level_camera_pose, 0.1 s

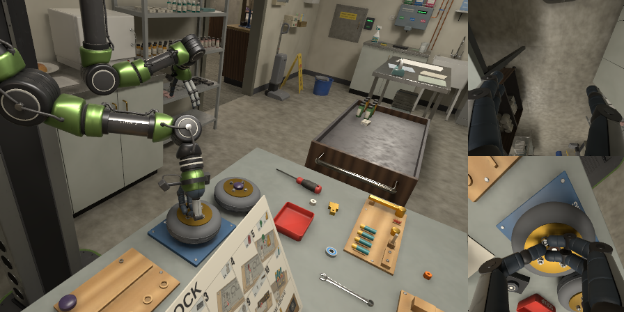R -54 568 630, -1 100 1, -45 -1 89, 0, tips 0 -8 128, 12 10 131, -12 4 129. L -161 455 1223, 9 99 10, -79 1 61, 126, tips 0 75 145, 12 -74 147, -12 -74 147. Base. Camera 648, 6 50 86, 99 -12 0
R487642408499600501455499589000t500500500i500500500m500500500 L460614556509599510421501561126t500500500i500500500m500500500 B500500500

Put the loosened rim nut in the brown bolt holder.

R486642408499600500414499551000t500503498i500496498m500500501
